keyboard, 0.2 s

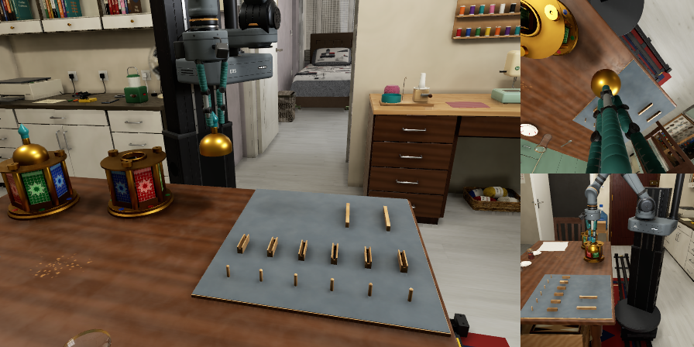R -122 186 831, 1 100 0, 31 0 95, 22. Base. Camera 430, -1 37 93, 100 4 0

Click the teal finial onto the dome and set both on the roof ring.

> a46 r9 w8 x22
